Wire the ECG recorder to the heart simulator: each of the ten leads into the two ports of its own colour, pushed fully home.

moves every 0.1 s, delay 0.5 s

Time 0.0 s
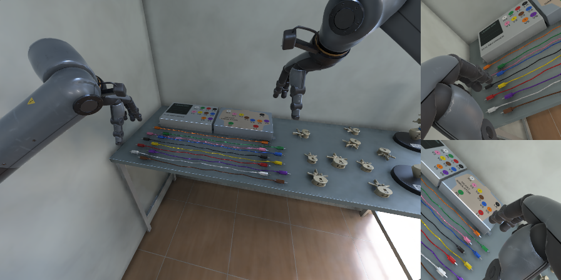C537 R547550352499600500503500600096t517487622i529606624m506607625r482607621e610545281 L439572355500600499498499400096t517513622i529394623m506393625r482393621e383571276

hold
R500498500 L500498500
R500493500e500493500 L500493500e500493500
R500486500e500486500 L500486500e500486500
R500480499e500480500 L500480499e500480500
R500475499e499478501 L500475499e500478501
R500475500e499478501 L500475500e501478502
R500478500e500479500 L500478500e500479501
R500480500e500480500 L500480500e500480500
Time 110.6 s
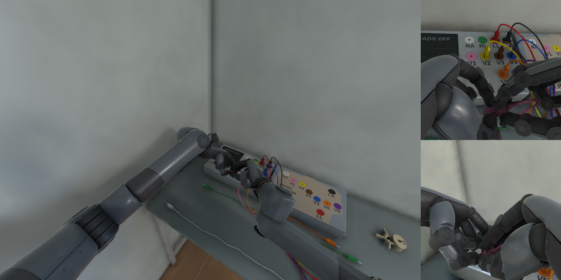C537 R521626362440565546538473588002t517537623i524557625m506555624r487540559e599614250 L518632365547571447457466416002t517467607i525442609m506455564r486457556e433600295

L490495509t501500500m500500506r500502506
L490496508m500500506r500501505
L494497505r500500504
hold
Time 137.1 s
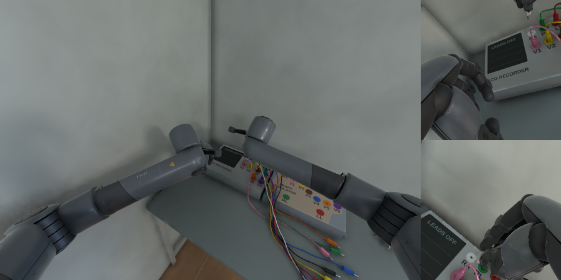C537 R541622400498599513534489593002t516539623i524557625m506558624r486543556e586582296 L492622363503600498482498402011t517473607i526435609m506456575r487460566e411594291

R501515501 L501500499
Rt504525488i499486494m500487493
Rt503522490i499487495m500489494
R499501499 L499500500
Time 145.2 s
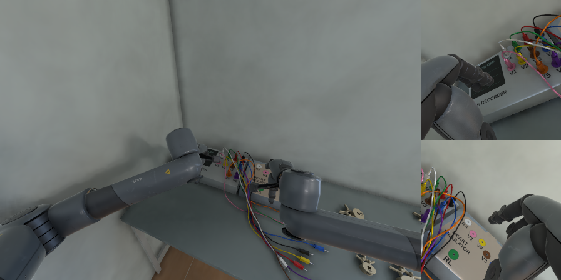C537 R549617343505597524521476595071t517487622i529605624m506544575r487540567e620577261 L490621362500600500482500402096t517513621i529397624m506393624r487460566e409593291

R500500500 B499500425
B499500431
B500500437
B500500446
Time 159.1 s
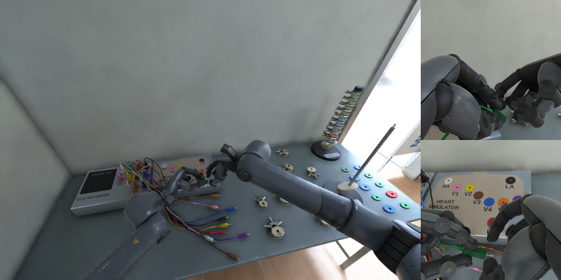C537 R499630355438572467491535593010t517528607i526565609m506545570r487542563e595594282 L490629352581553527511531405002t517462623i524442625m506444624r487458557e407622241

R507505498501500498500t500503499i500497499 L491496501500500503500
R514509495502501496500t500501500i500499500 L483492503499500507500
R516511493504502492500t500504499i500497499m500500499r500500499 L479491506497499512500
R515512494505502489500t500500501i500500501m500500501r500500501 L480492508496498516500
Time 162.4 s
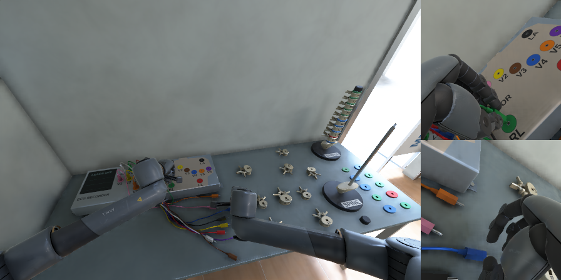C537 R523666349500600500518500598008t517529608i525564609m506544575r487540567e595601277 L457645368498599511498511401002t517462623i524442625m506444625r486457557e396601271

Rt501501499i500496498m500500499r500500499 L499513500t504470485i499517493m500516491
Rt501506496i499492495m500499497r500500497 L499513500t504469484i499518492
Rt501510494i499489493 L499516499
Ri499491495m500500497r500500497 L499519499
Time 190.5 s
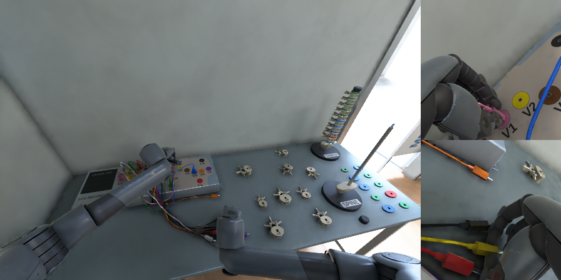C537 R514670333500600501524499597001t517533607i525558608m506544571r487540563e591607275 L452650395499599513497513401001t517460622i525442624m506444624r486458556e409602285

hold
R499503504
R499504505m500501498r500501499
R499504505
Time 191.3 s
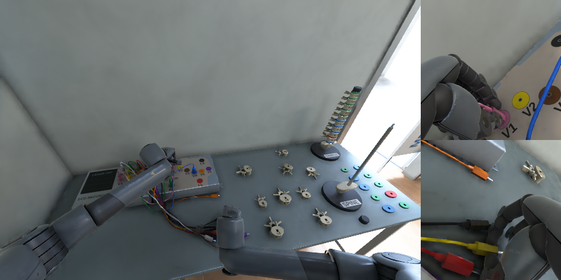C537 R514670333500600501524499597001t517533607i525558608m506544565r487542557e591607275 L452650395499599513497513401001t517460622i525442624m506444624r486458556e409602285

R500502503i499490495e501497503 L499516500m500516492
R500495504t503511496 L499509500t502480491i499511496m500510495r500500502
R499485505499500501500t503511495 L499501500t500498499i500500499m500499499r500501505
R496474507498500504500t502507497i499494496 L499499500t499511501i501493500m500491500r500504508
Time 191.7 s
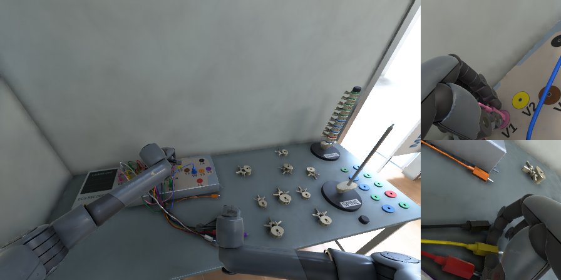C537 R514670334500600501524499597001t516533607i525557608m506545564r486543556e591607275 L452650395499599513497513401001t517460622i525442624m506444624r486458556e409602285

R493468508497499507500t502503499i500496498 L499499500t499513501i501492500m500490500r500502507
R493470508496498509500 L500498500t499513501i501493500m500490501r500500506
R493476509495497511500e509489504 L500496500t500509501m500496501r500499503
R493481510495497512500 L501487498t500506500i500500501m500500501
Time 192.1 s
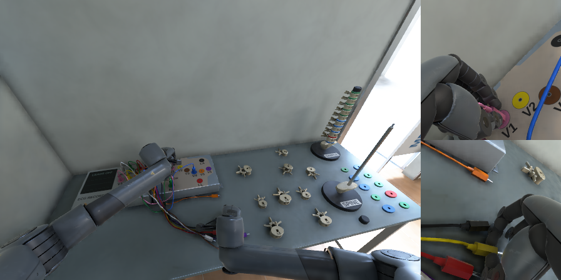C537 R514668333500600500524500597000t516535607i525557609m506545564r486543556e592605275 L452649394500599512497512401002t517461622i525441624m506444624r487458557e409602285

R493483510495497513500t501506498i499494497 L502476496t500503500i500501500m500501500e491491501
R493485509495497513500 L506465489i500501500
R494487509495497512500 L510460480501500499500t500500501
R494488509495497512500 L514463473502501494500t500497500
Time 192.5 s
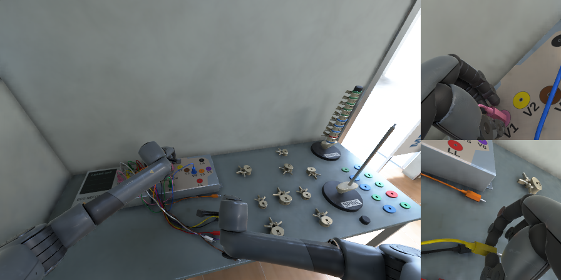C537 R511655336489599495522507597000t517534607i525557609m506545564r486543556e595602276 L452649393500599511497511401024t517473623i525433624m506433624r487460566e409601284

R493488510495497513500 L515469469503501489500t500496500
R492488510495497513500 L514476470504501485500t500496500
R492488511495497513500 L513482472505502483500
R492489512495497512500 L512487474505502483500
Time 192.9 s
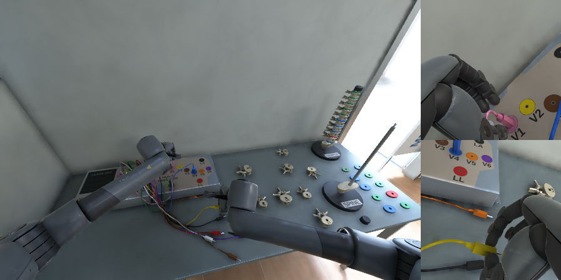C537 R508648340471595487515518597000t517534607i525557609m506545564r486543556e598599276 L454637390500599511497511401027t517477623i525434624m506433625r487460567e404598283

R490488513495497512500 L512490475505502483500
R487486516495497512500 L512491476505502483500e493511470
R484485518496498512500 L512492476505502482500e495512469
R486487516497499508500 L513494475505502482500
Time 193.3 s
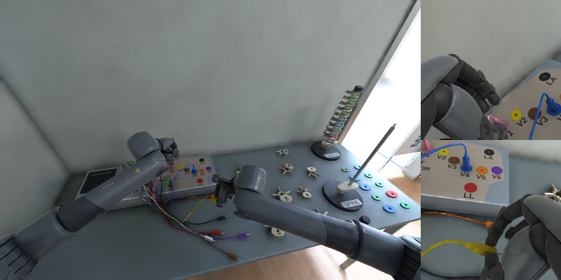C537 R504643344455587478506528596000t517534607i525557609m506545564r486543556e598597277 L461624378517597517498518402024t517473624i525434625m506433625r487460567e397601273

R489490511499499504500 L515496473505502483500
R494494506 L520496469505501484500
L523498467505501485500
R501500500 L522501474504501490500
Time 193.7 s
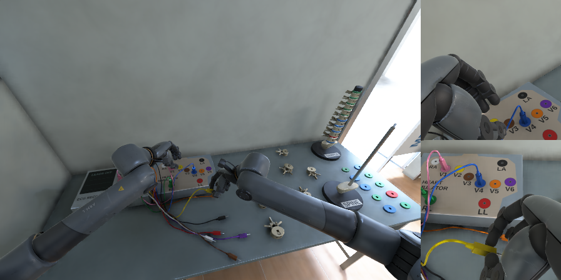C537 R498637350441575469496535594000t517534607i525557609m506545564r486543556e595596281 L467619367541588524501526403023t517473624i525434625m506433625r487460567e394607260

L518504485502501495500
L511505494
hold
hold
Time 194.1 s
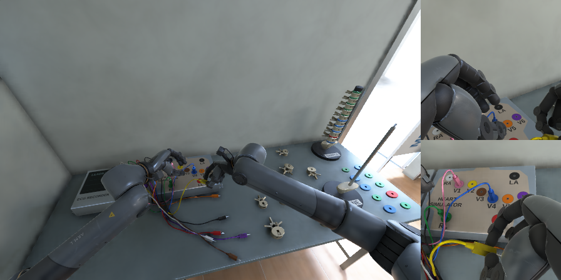C537 R494633354438571467492536593000t517534607i525557609m506545564r486543556e593596283 L476617355562573529506532405023t517473624i525434625m506433625r487460567e399615244

hold
hold
hold
R500500499 L500500500
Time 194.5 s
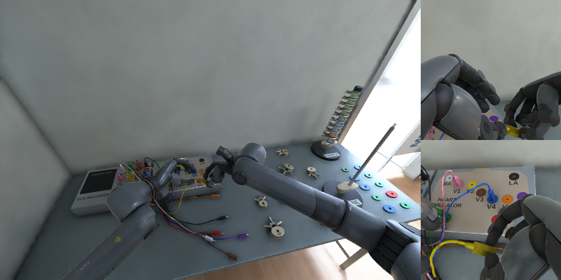C537 R494633354438571467493536593000t517534607i525557609m506545564r486543556e592596283 L482618349567568530508534406023t517473624i525434625m506433625r487460567e403619240

R500498498
R500498498
hold
hold
L502507502498502495500
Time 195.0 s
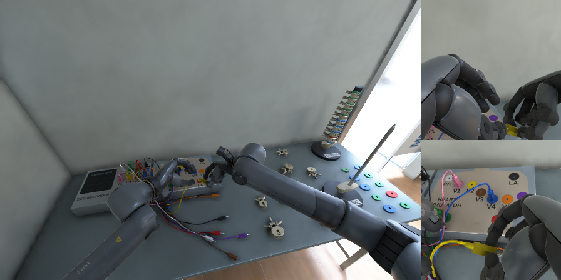C537 R494633354438571467493536593000t517534607i525557609m506545564r486543556e593596283 L482618349567568530508534406023t517473624i525434625m506433625r487460567e403619240

L504513504497504490500
L506516506497505488500
R500500500 L508517506498505488500
L512517505499503492500
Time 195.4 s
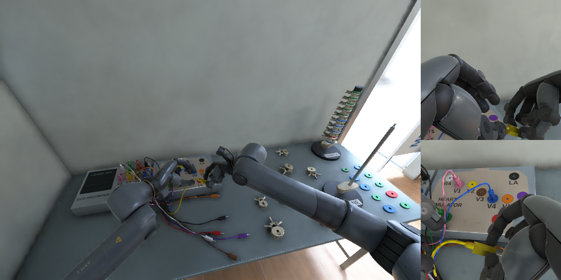C537 R494633354438571467493536593000t517534607i525557609m506545564r486543556e593596283 L482618349567568530507534406023t517473624i525434625m506433625r487460567e403619240

L515515504t500497500i500502500m500503500
L513511503t500495500i500504500m500505500
L508507501t500495500i500505500m500505500
L503502500t500495500i500505500m500505500
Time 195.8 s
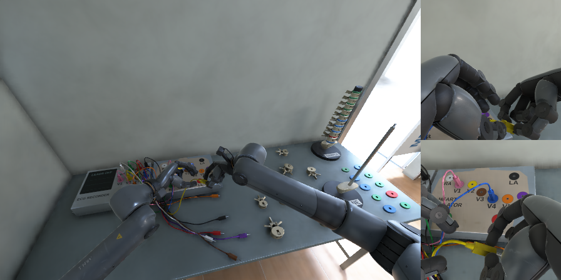C537 R494633354438571467493536593000t517534607i525557609m506545564r486543556e593596283 L485624351579557522506529405023t517473624i525434625m506433625r487460567e402618242

Lt500495500i500505500m500505500
L500500500t500496500i500505500m500500499
Lt501493498i500503499m500503498r500500499
Lt502484493i500506497m500508496r500500497
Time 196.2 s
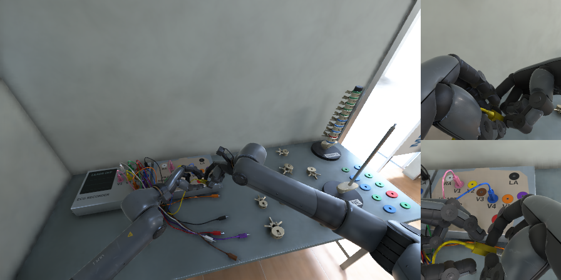C537 R494633354438571467493536593000t517534607i525557609m506545564r486543556e593596283 L490629352581555522506529404016t517469624i525436625m506437625r487460567e406621243

Lt502480491i499508496m500510495
Lt502479491i499510496m500512495r500500497
Rt502504498i500495497 Lt502479491m500512495r500500497
R499500499t501501499i500498499 L499499500r500500497
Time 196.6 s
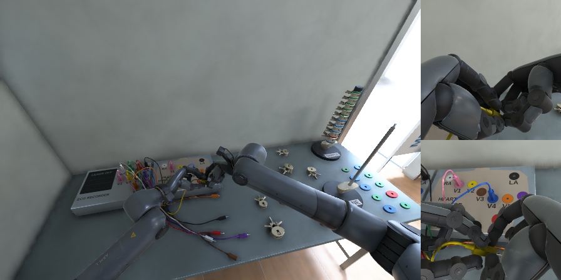C537 R494633354438571467493536593000t517534607i525557609m506545564r486543556e593596283 L490629352581555522506529404008t517465624i524442625m506439625r487460567e407621243

R498499499t500499500i500501500 L498498500m500512495r500500497
Ri500502500 Lr500500497
Rt499498500i500502500 L499499500
R501500500t499497500i500503500 Lr500499498
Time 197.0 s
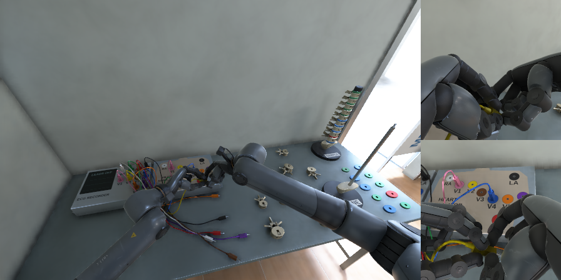C537 R494632354438571467493536593000t517534607i525557609m506545564r486543556e593596283 L491629352581555522506529404003t517461622i524443624m506441624r487460563e407621243

R503499501t500494500i501507500m500500502r500499502
R508497503m500499506r500499505
R511495504i500503500m500500506r500498506 Lr500499499
R513494505m500500506r500498506e508492500
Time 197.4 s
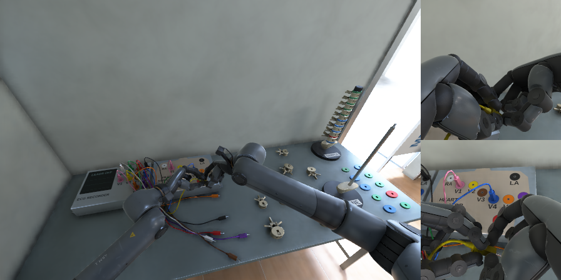C537 R494632353438571467493536593002t517533607i525559609m506545564r486543556e593596283 L490629352581555522506529404003t517461622i524443624m506441624r487460559e406621243

R513494505m500500505r500499505
R508496503m500499504r500500504
Rm500500503
hold
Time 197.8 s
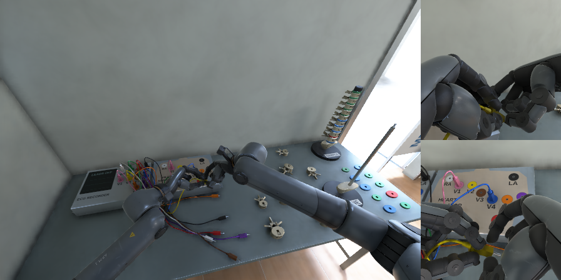C537 R496631354438571467493536593010t517528607i526565609m506544567r487541560e594595283 L490629352581555522506529404003t517461622i524443624m506441624r487459558e406621243

hold
R502504492500501498500t501501500i500498499 L492494505499500502500
R505509484501502496500t501505499i500495498m500500499r500500499 L484488512499499505500
R506511479502503493500t500501500i500498499m500499500r500500501 L481485520498498510500
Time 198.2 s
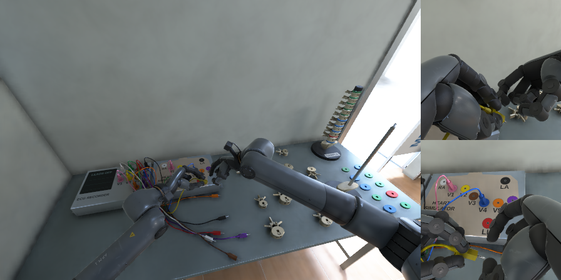C537 R500629356438571467493536593010t517527607i526565609m506544574r487540566e596593283 L490628352581555522506529404003t517461622i524443624m506441624r487458557e406621243

R505510479503504490500t500505498i499495498m500500498r500500498 L483488524497498515500e484480532
R504510481504505488500t499499501i500502501m500500501r500500501 L485489524497498518500t503478490i499511496m500512494r500499499
R504509483504505487500t500499501 L487492522497498518500t503479492i499510497m500512495
R504508484504505487500r500500501 L490493520497498518500
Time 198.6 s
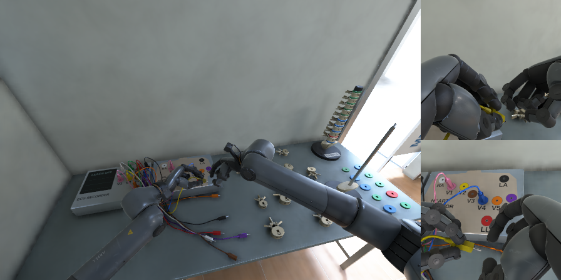C537 R502632352440574469496535593007t518530607i525562608m506544574r487540566e598593281 L485626356578559522506528404003t517461622i524443624m506441624r487458557e403619245

R503507486504505487500 L491494519497498518500t503476490i499511496m500513494
R502508486504505488500 L491495518497498518500t504473487i499513494m500515492
R502508487504505488500 L491497519497498518500t502479491i499510496m500512494
R502508487504506488500 L492498519497498518500t503476489i499511495m500513493
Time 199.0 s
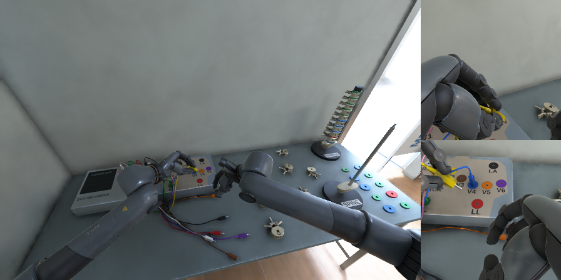C537 R504636344453585478509529595007t517530607i525563608m506544575r487540567e600595278 L478622366559578521502524403003t517461622i524443624m506441624r486457556e398610259

R502508487504506487500 L492499520497497518500t502479491i499510496m500512495
R502509486504505487500 L492501521497497517500
R502509486503505487500e489503507 L491503523497498517500t503476489i499511496m500513494
R502510485503505488500e488503507 L488509527497498517500t503477490
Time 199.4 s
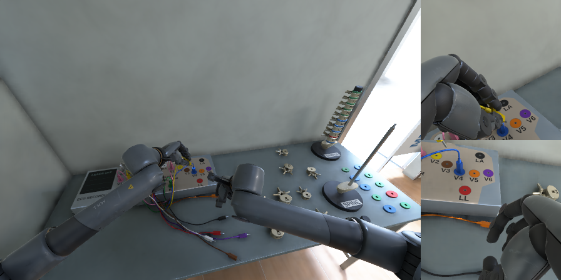C537 R506640338467594487521521595008t517529608i525564609m506544575r487540567e598596278 L474621374536592518499520402002t517461623i524443624m506441624r486457556e399603272

R503513485504505488500 L486517529498498516500t503478490
R505519481504504489500 L488529527499499511500t503475488i499512495m500514493
R506523479503504491500 L490537522t504472486i499514494m500516492
R504523484501502495500 L494535513500500501500t504470484i499515493m500517491
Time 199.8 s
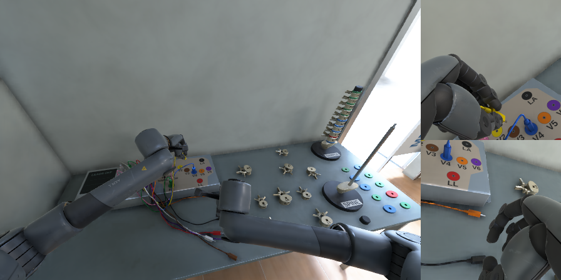C537 R507644333483598494531512594008t517529608i525564609m506544575r487540567e593599280 L469622382514598515498515401003t517461623i524443624m506441625r486457556e404597284

R502518491 L497526505t504471485
R501510496 L499514501
R501504499500500500500 Lt503477489i499512495m500514493
R500500500 Lt503480491i499510496m500512494
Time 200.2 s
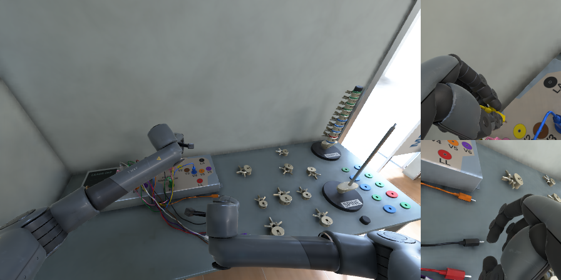C537 R510652325499600500539500592008t517529608i525564609m506544575r487540567e589602280 L463635394497599512498512401002t517460622i524443624m506441625r486457556e410595290

hold
hold
L500500500
R499503501 L499503500
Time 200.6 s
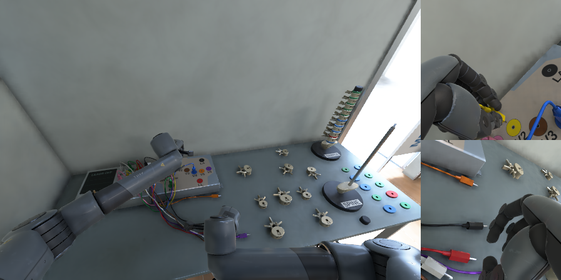C537 R510656323500600500539500592008t517529608i525564609m506544575r487540567e589604279 L463640395497599512498512401002t517461622i524443624m506441625r486457556e412597290

R497508501500501500500 L499509501500500501500
R496514502500502500500e492503502 L499512501
R495518502500503500500e491504502 L499510501
R495520502 L499508501
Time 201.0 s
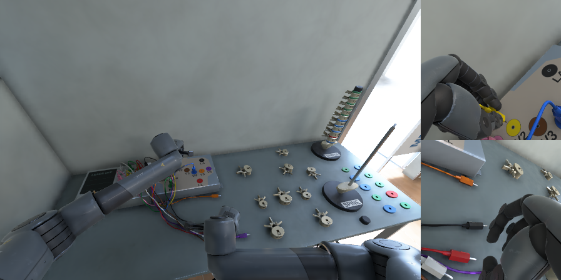C537 R510656323500600500539500592008t517529608i525564609m506544575r487540567e589604279 L463640395497599512498512401002t517461622i524443624m506441624r486457556e412598290

R496521501500501500500 L500506500
R498517501 L501505499
R499512500 L500506499
R500508500t500506500i500495500 L500506500
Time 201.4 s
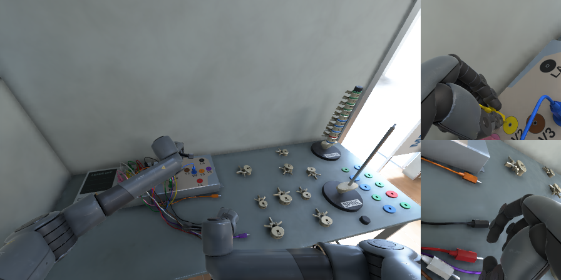C537 R509662324500600500541500591008t517529608i525564609m506544575r487540567e586605279 L462644395496599512497512401002t517461622i524443624m506441624r486457556e413599289

L500507500t502478490m500513494e500499501
Rt500502500i499495500 L499510500t503475488i499512495m500514493
Ri500499499 L499513501t503472486i499514494m500516492
Rt501503499i500497498m500500498r500500498 L499514501t504471485i499515494
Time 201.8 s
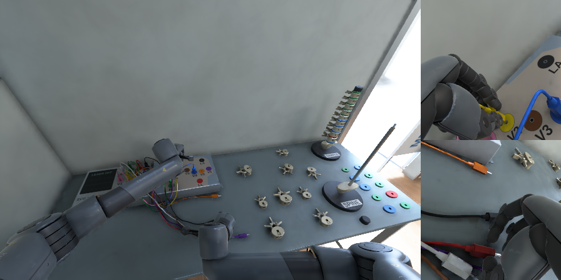C537 R507669325500600500542500591008t517529608i525564609m506544575r487540567e584608278 L462647395496599513497512401002t517461622i524443624m506441624r486457556e414599289

Rt501504499i500496498m500500497r500500497 L499515500
Rt501503499i500497499m500500497r500500497 L498519499m500517491
Rt500503499m500500497 L498522500
Ri500497499 L498522500
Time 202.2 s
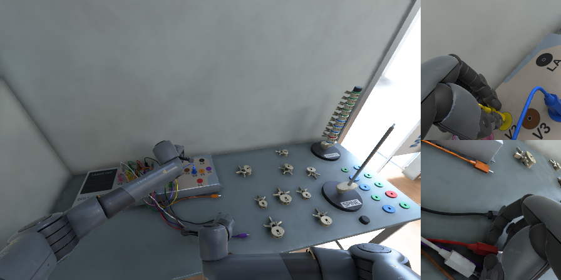C537 R507669325500600500542500591003t517532607i525559608m506544575r487540567e584608279 L462649396496599513497513401002t517460622i524443624m506441624r486457556e414600290

hold
Rr500501499
hold
hold
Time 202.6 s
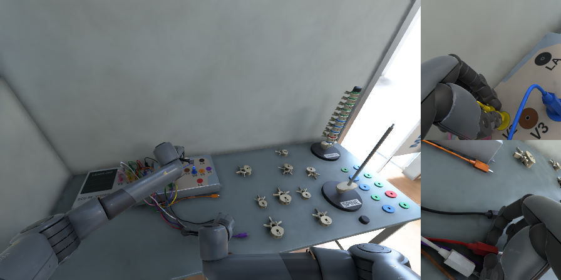C537 R507670326500600501542500591002t518533607i525558608m506544572r487540564e584608280 L462650397496599514497514401001t517459622i524443624m506441624r486457556e415600290

R500493503 L498508500t502485494i499508497m500508496
R499483505 L498501500t500499500i500501500m500501500
R497472509499498503500t501504500i500497499e507490507 L499499501t500501500i500499500m500499500
R496466511498497507500t501504499i500496498m500500499e512486507 L499499501t500501500i500499500m500499500
R496469512497495510500t501505498r500500499 L499498500t500501500i500498500m500498500
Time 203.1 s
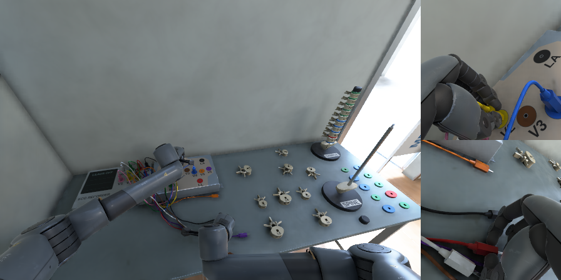C537 R507669326500600501542500591002t517533606i525558608m506544570r487541563e584608280 L462650397496599515497514401001t517460622i524443624m506442624r486457556e415601290

R496476513496494512500t501506498i500494498m500500498 L500496500t500502500i500498500m500497500
R496482513496493513500i500494497r500500498 L501486499t500508500i501493500m500493500r500502504
R497484512496493513500t501507498i499493497 L502475495t500510501i501492500m500493500r500503506
R497485512496494513500 L504465487t500508501i500495500m500496500r500502507
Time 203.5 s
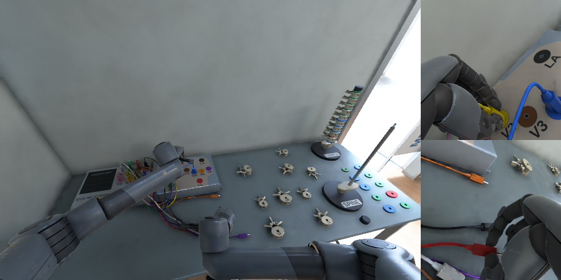C537 R506657328493600498539504592001t517534607i525558608m506544570r487541562e586604280 L462649395496599512497512401006t517462622i525440624m506440624r486457556e414600289

R497487512496494513500t501508496i499492495m500500498r500500499 L506460479500500498500t500503501i500499500m500501500r500501506e482491495
R496488512496494513500 L508463472502501493500i500501500m500502500r500500504
R496488513497494513500t502509496i499491495r500501498 L508469469503502488500m500501500
R496489514497494513500t502510495m500500499e508491499 L507476469504502484500r500500501
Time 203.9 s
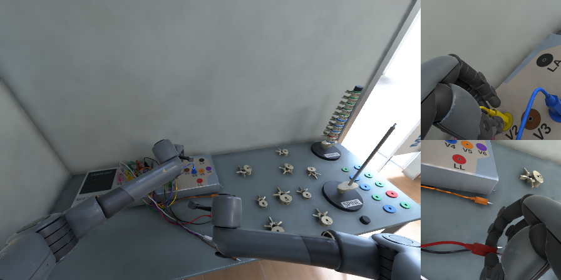C538 R504650332477597491529515594000t517534608i525557609m506544568r487541561e593600279 L462644394496599512497512401019t517469623i525434624m506433624r487459560e412599289

R495489514497493513500i499490494m500501498 L507482471505502482500r500500501
R495488516497493513500t503511495r500500499 L507487474505502482500
R495488517496494513500 L506490476504502483500
R492486521496494513500t503512494i499489493m500500499r500501499 L506491476504502483500
